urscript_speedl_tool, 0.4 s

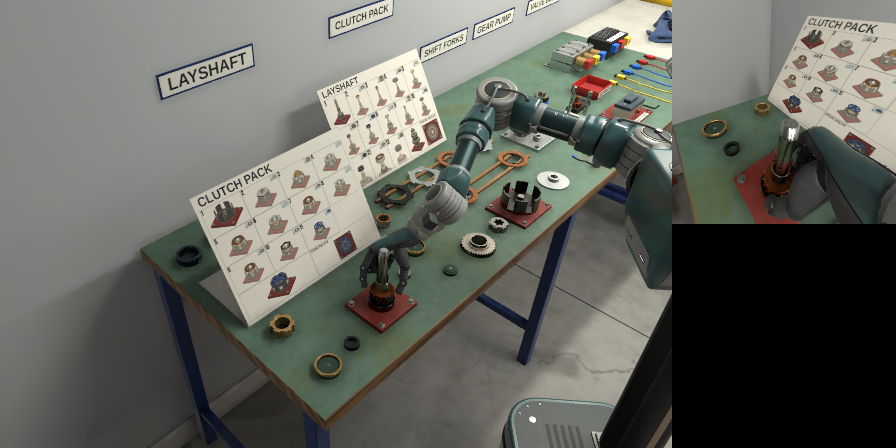R 90 867 875, -13 88 -46, -96 0 27, 40, tips 15 10 124, 15 85 126, 6 43 74, -10 40 66, -21 39 60. Base. Camera 930, -1 62 78, 100 1 0

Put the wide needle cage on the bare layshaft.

speedl(in_tool([0.061, -0.001, -0.113, -0.04, 0.00, 0.09]), a=5)
rq_move(146)
set_thumb([0.000, -0.016, 0.000])
set_index([0.000, 0.012, 0.000])
set_middle([0.000, 0.000, 0.002])
set_ring([0.000, 0.001, 0.002])
set_little([0.000, 0.000, 0.000])
set_base([0.000, 0.000, 0.000])
